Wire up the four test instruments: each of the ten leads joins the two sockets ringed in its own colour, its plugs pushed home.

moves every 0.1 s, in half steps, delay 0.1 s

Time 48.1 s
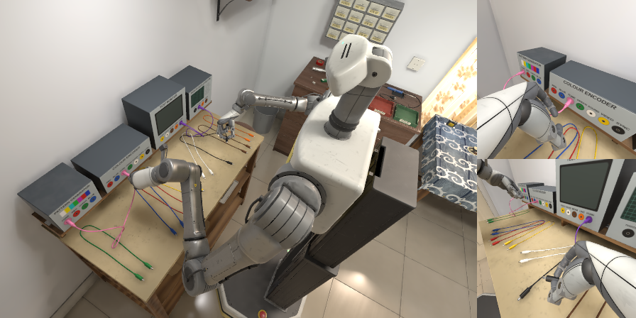C550 R512723474508584446402516511000t518540622i519562623m507547570r489545562e620675489 L437707392495579561596487525006t517466622i518433624m507453580r489456571e498704296

R471464536506596494500t501511496m500501498r500502499e520556444 L564516494503598494500
R468466539503600500500t501511495m500501499e500576428 L561520497501600496500
R468472539504602507500t501511495m500501499e478594410 L558524500503600497500
R467476538507602510500t501511496 L555528503504598501500
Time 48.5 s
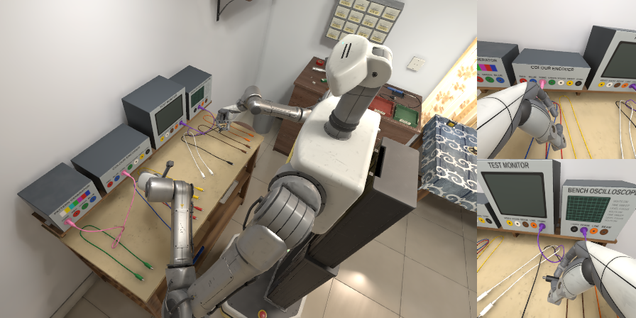C550 R504716483473585455432517572000t518540622i519562623m507548568r489546561e621689475 L452711392537579549589485456006t517466622i518433624m507453580r489456571e485690274

R464480538512602514500t501511496 L554532504506596503500
R460484539516602515500t501511496 L552536506509596503500e420426512
R454492539520600514500t501511495 L551540510510594501500e430448544
R447496541523598511500t501511495 L551546513510592501500e442472572
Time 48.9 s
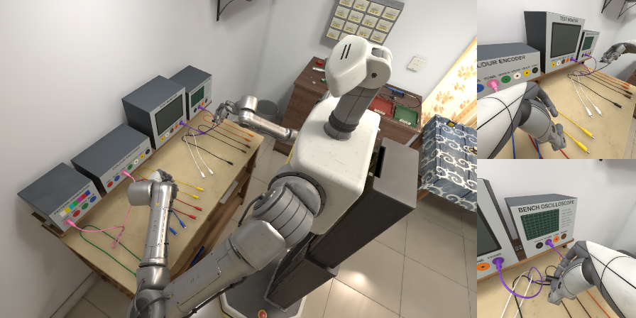C550 R495713493445583494496505600000t518540622i519561623m507549568r489547561e603707453 L464719392559578518541490409006t517466622i518433624m507453580r489456571e470675275

R439504541521594507500t501511495e343518433 L551556516510592501500e456494596
R434510540517584502500t501511496e347488481 L550564517510590498500
R437514537511554500500t501511496e386474513 L541570517508576497500
R448512534506524500500t501511496e427476522 L530566515504560498500
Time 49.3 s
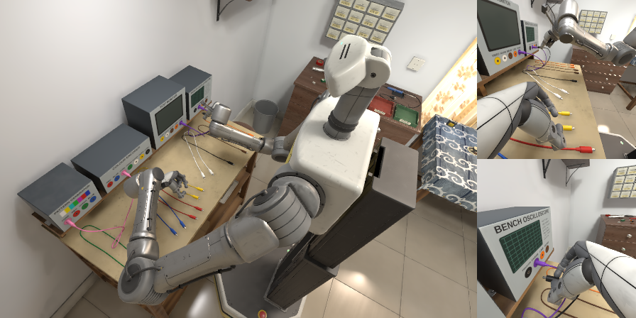C550 R482715503450580534549494587000t518540622i519561623m507549568r489547561e575706446 L474733394561578486480497402006t517466622i518433624m507453580r489456571e464676296

R471508522t501511495e461486512 L517544508503534500500
R488502510t501511495 L507520501
Rt501511495
R498498496t501511495 L503502497499500501500
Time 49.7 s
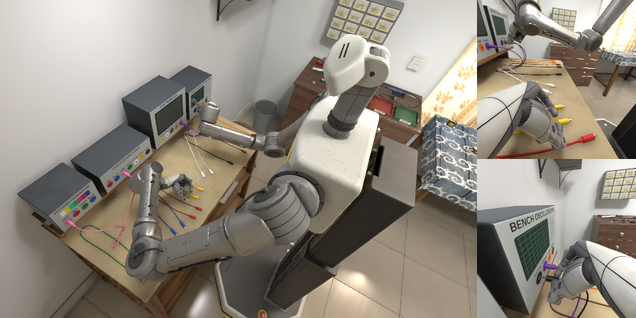C550 R477716507451580535552494585000t518540622i519561623m507549568r489547561e570705448 L476739395559578478466499406006t517466622i518433624m507453580r489456571e464678304

Rt501511495
Rt501511496
Rt501511496
R503498500t501511495
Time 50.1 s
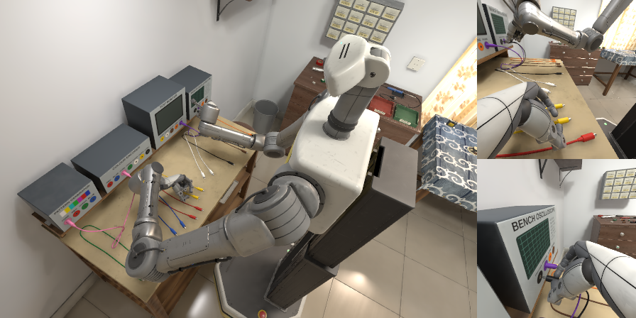C550 R477716507451580535551494586000t518540622i519561623m507549568r489547561e570705448 L476740395558578477466498406006t517466622i518433624m507453580r489456571e464678304

R504498501t501512495 L503498500
Rt501512495 L501498501
Rt501511495
R503498500t501511495
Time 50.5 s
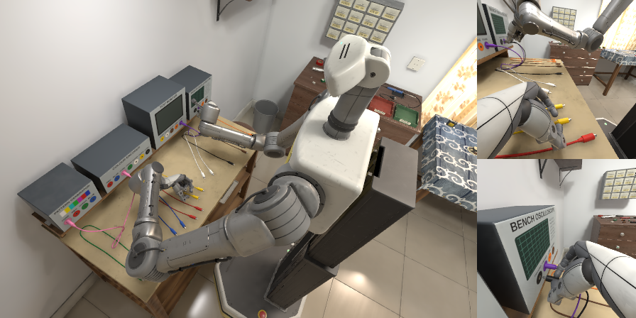C550 R477716507451580535551494586000t518540622i519561623m507549568r489547561e570705448 L476740395558578477466498406006t517466622i518433624m507453580r489456571e464678304

Rt501512495
Rt501512495
R500498500500498500500t501511495
R496500502500496497500t501511495
R493500502498496496500t501512495
R492498503t501512496
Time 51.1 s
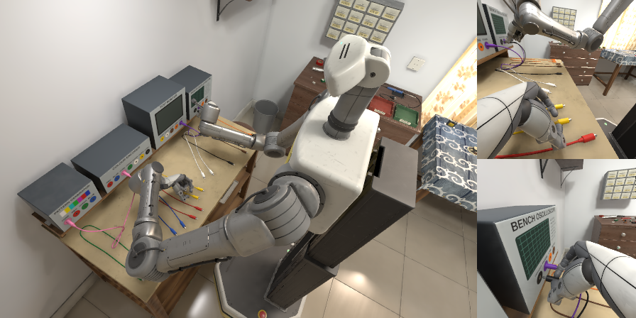C550 R477717507452580534550493586000t518540622i519561623m507549568r489547561e569704449 L476740395558578477466498406006t517466622i518433624m507453580r489456571e464678304

R494498503t501512496
R494498503t501512495
Rt501511495
R499496501t501511495
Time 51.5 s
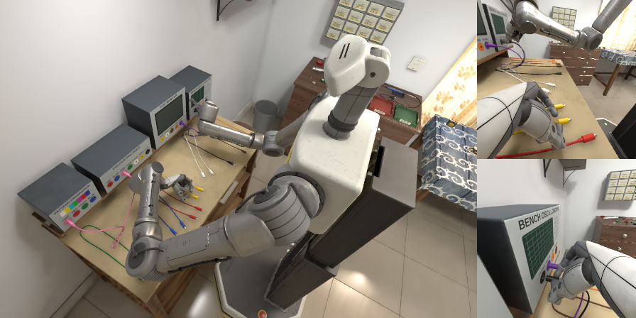C550 R475717508452581534549493587000t518540622i519562623m507549568r489547561e568704449 L476740395558578477466498406006t517466622i518433624m507453580r489456571e464678304

Rt500511495
Rt500511495
Rt501512495
R499498501t502521490i504481489m500500501r500500501 L504500501
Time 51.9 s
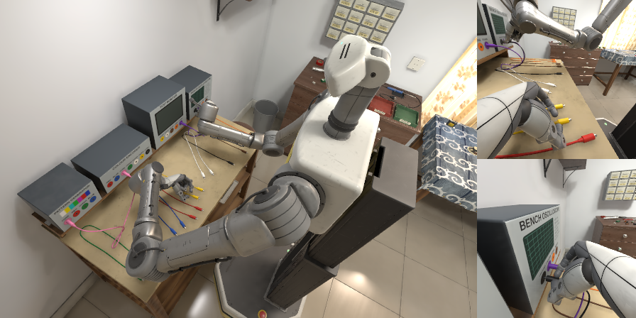C550 R475717508452581534549493587000t518540622i519561623m507549568r489547561e568704449 L476740395558578477466498406006t517466622i518433624m507453580r489456571e464678304

R496498502t504533482i507471479m500499502 L509504503
R494498503t505538476i508467473m500500501 L513510504
R490498504t505538476r500500499 L519518507
R487500507t505538476i509466473m500501499 L520522508
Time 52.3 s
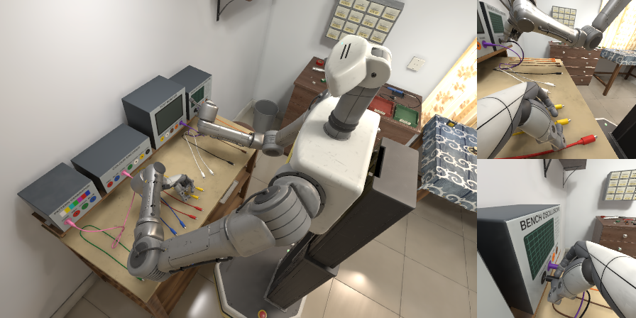C550 R475717508452581534549493587000t518541622i519562623m507548569r489547561e567703449 L478742396558578477466498406006t517466622i518433624m507453580r489456571e465680305

R487498507t505537476i509465472m500500499 L516524507501500499500
R487498507t505537476i509465472 L510522504
R485496510t505537476 L504516501500500500500
R486496509t506537476 L500510500
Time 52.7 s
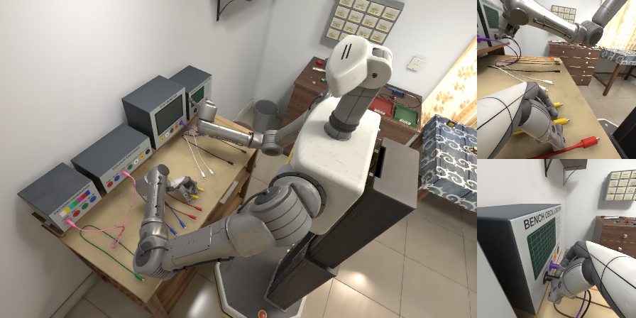C550 R473717509452581534549493587000t518542622i519562623m507549568r489547560e566703449 L481746397559578477466499406006t517466622i518433624m507453580r489456571e467682307

R493498504t506537476 L500506500
R497496503t506537475
Rt506537476
Rt505537476
Rt505537476
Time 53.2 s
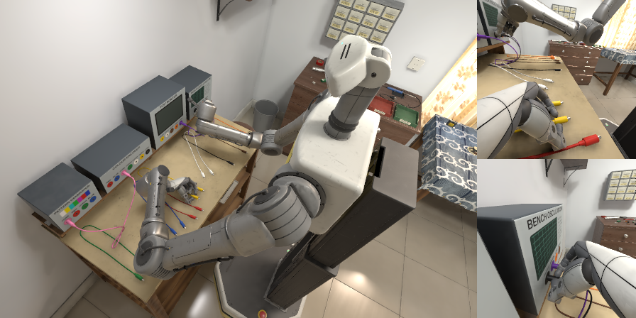C550 R473717509452581534549493587000t518542622i519563623m507549568r489547560e566703449 L480747397559578477466498406006t517466622i518433624m507453580r489456571e467682307

Rt505537476
R497496503t502520490i504480489 Lt501497500i501504500
R499496501t500499500i500499500 L503500500t501495500i501505500
R500496500i500501500 L506500500t501495500i501506500
R500498500 Lt501495500i500506500
Rt500499500i500502500 Lt500498499i500503498
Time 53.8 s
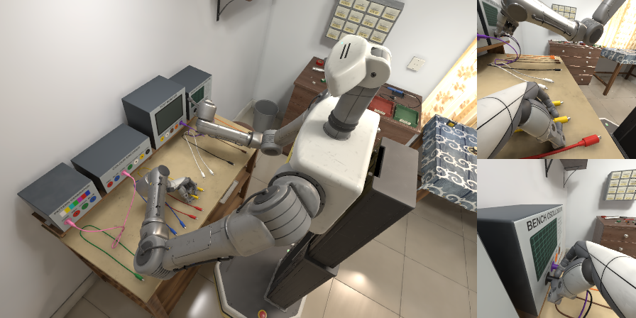C550 R473717509452581534549493587000t518540623i519563623m507549568r489547560e566703449 L481747397559578477466498406001t518462622i519437624m507453580r489456571e467683307

L501500499t501493497i501506496m500500498r500500498
R504494498t499496500i499505500 L501496499t501489496i502510494m500500496r500500497
R506488497t499496500 L501484499t501488496i502511495r500500497
R518472490500492500500t499496500i499502500m500499502r500499502 L494462500499484501500t501489496m500500497r500500497
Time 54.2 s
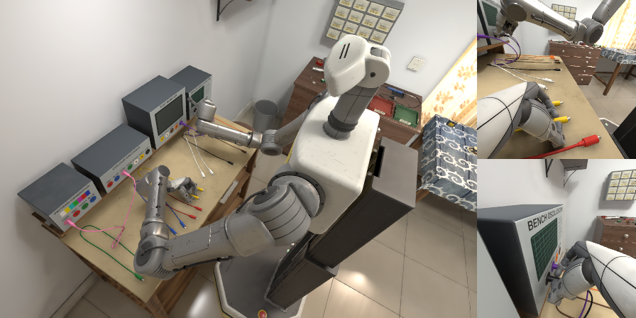C550 R473716509452581534549493587004t518538623i518567623m507549568r489547560e566703449 L481747397559578477466498406000t518461622i519438623m507453577r489456569e467682306

R541452478497476500500m500499506r500498505e553508517 L486440500494456506500t501489496i502511495m500500497r500500497
R560448466496454499500i500498501m500498508r500497507e593512530 L482428502489434509500t501489496m500500497r500500497
R570458459491430497500m500499508r500498507e627506541 L477430503488424510500t501489496m500500497r500499497
R570478453490414493500i500499500m500500506r500499505e643492553 L476442508485420507500t501489496m500500497r500499497
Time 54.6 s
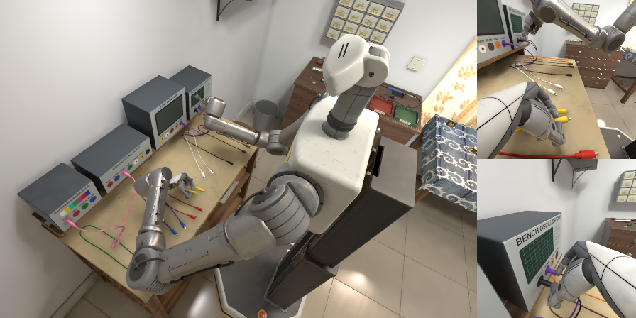C550 R481708503446582520528495596006t517535623i518567624m507546575r489544566e584705454 L477735398560580493499492400000t518460622i519439624m507453574r489456565e467679290

R564490453490406490500m500500502r500500504e643470570 L473450511483418506500t501489496m500500497r500499497e536522457
R557500452490400488500m500501502e636446583 L469454512480414503500t501489496m500500497r500499497e548544479
R551506449490398488500e621424593 L464456512480408500500t501489496m500499497
R547512448493398490500e600406598 L459460514483402498500t501489496r500499499
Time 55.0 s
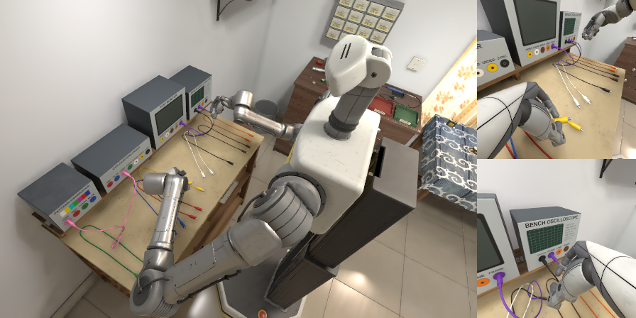C550 R494707492454586479461502592006t517535623i518567624m507547579r489543571e612695470 L471725401554583516555480419000t518460622i519439624m507453570r489455561e475685285

R544516448494398492500 L458462515489398497500t501489496r500499499
R540520450496400496500 L457466517496396499500t501489496m500499499
R537522450496400499500e513398582 L457470517500394503500t501489496
R534528450492402500500e482420565 L455476518503394508500t501489496
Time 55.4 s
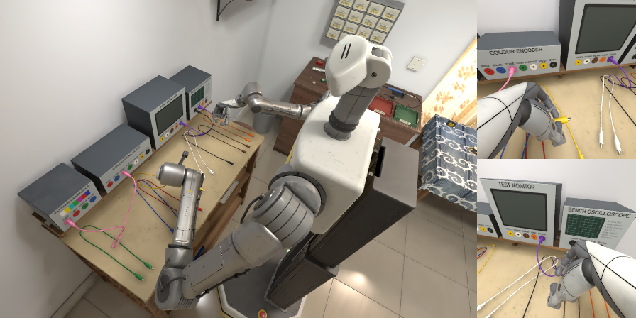C550 R504711480485587454410508543006t517535623i518567624m507547580r489543571e623674488 L461717405533583545594474478000t518460622i519439624m507452568r489454560e488699296

R531530447489402503500e456448549 L455482521506394514500t501489496
R530534446486402503500e433482530 L453486527505394518500t501489496
R528540444486402503500 L451492531502394521500t501489496
R524548443483404500500 L447498535498400520500t501489496e526486652
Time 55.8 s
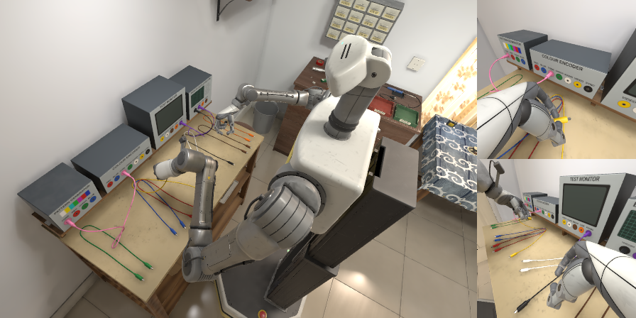C550 R512719468519584449404507474006t517535623i518567624m507547580r489543571e611669495 L448713411485582556586482549000t518460622i519439624m507451568r489454560e500705322

R523558441483404498500 L443506537495410517500t501489496e508466648
R519568446487412496500 L441510535495432511500t501489496e492456625
R513574457493426496500 L444516532496462504500t501489496e474458580
R508560472497450497500 L455512524499486501500t501489496e470468543
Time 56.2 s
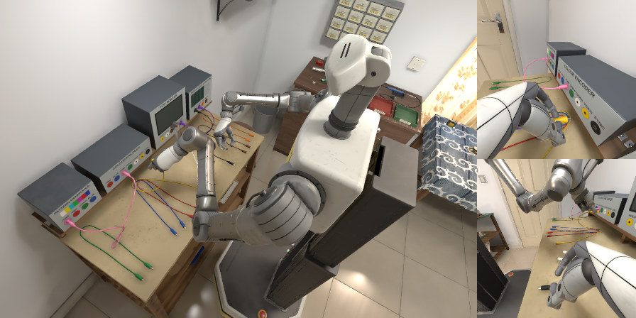C550 R518732458550579463439502421006t517535623i518567624m507547580r489543571e589676492 L435715418451580535548491587000t518460622i519439623m507451568r489454560e499698346

R504536484500474497500 L473506511500496500500t501489496e481482520
R503514494 L492502503t501489496
R503502497 Lt501489496
Lt501489496
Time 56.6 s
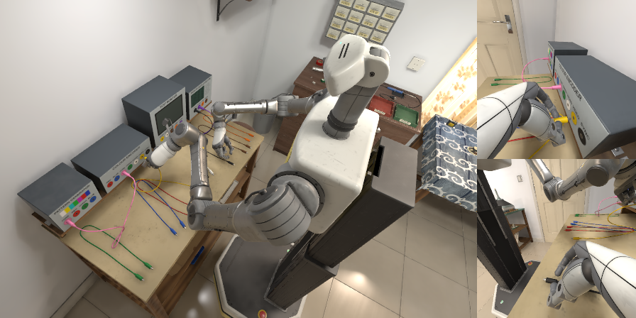C550 R519739456556577472453502412006t517535623i518567624m507547580r489543571e583678489 L429717420450580533544491589000t518460622i519439623m507451568r489454560e497696348

Lt501489496
L500498497t501489496
Lt501489496
Lt501489496
R498498496 L500498497t501489496
Lt501489496
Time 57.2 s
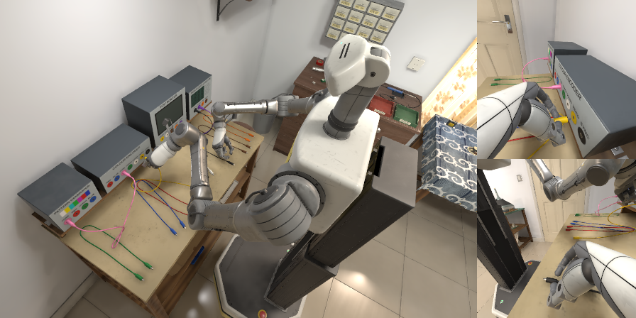C550 R519739456556578472453502412006t517535623i518567624m507547580r489543571e583678489 L430717420450580533545491589000t518460622i519439623m507451568r489454560e496696348

Lt501489496
L501496496t501489496
Lt501489496
Lt501489496
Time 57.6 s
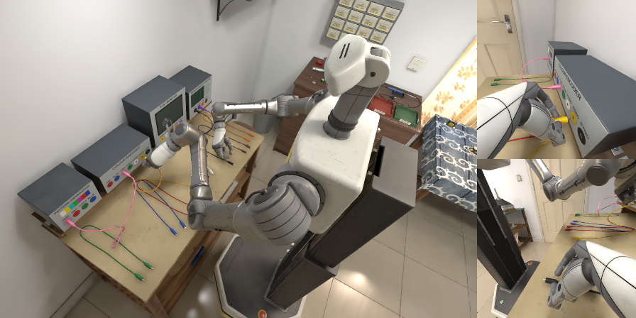C550 R519739456556578472453502412006t517535623i518567624m507547580r489543571e583678489 L429717420450580533545491589000t518460622i519439623m507451568r489454560e496696348

L500500497t501489496
L496500499t501489496
L494498500t501489496
L494498500t501489496
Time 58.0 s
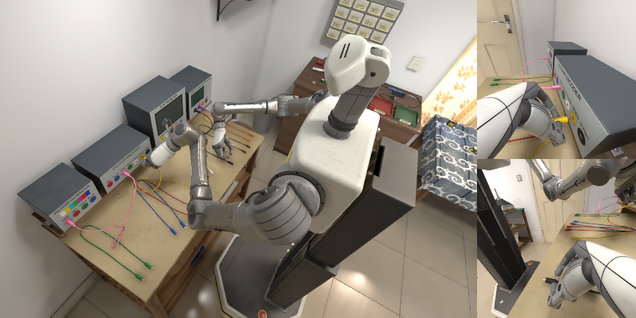C550 R519739456556578472453502412006t517535623i518567624m507547580r489543571e583678489 L429717420450580533545491589000t518460622i519439623m507451568r489454560e496696348

L496498502t501489496
L493498502t501489496
Lt501489496
L499498499t501489496
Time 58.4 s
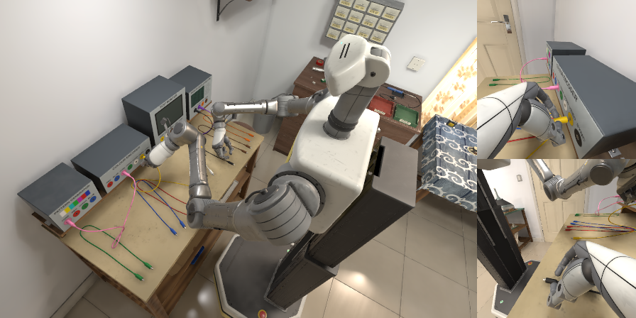C550 R519739456556578472453502412006t517535623i518567624m507547580r489543571e583678489 L427717421450580533545491589000t518460622i519439623m507451568r489454560e495695349

Lt501489496
Lt501489496
Lt501489496
R501500496 L499498499t501480491i503518489m500500501r500500501
